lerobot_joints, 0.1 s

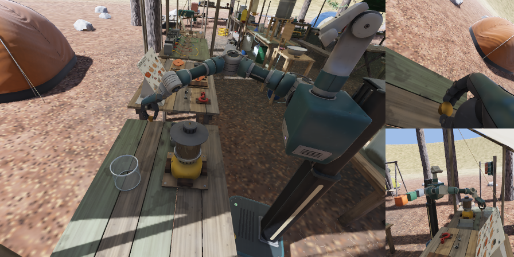R joints 100 18 -107 73 -110 58 -120, 703 3 939, 1 -1 -100, 100 7 1, 20, tips 14 28 124, 24 63 125, 7 64 126, -11 43 56, -22 42 51. Torso joints 640. Camera 329 628 1441, 19 -76 -62, -95 -30 8
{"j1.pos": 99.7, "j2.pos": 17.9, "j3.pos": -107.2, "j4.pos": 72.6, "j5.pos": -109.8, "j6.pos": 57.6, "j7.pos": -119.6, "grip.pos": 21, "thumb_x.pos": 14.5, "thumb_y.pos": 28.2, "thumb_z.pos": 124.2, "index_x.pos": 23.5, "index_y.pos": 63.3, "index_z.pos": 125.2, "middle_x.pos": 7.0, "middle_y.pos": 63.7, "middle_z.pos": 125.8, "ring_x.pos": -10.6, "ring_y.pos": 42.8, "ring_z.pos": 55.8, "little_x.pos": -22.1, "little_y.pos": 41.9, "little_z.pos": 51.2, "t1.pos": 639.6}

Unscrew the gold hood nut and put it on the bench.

{"j1.pos": 100.1, "j2.pos": 18.0, "j3.pos": -107.4, "j4.pos": 72.8, "j5.pos": -109.5, "j6.pos": 57.6, "j7.pos": -119.5, "grip.pos": 6, "thumb_x.pos": 17.5, "thumb_y.pos": 47.2, "thumb_z.pos": 118.2, "index_x.pos": 22.6, "index_y.pos": 54.9, "index_z.pos": 122.2, "middle_x.pos": 6.4, "middle_y.pos": 52.9, "middle_z.pos": 121.1, "ring_x.pos": -10.8, "ring_y.pos": 43.1, "ring_z.pos": 55.4, "little_x.pos": -21.5, "little_y.pos": 41.5, "little_z.pos": 51.6, "t1.pos": 621.9}
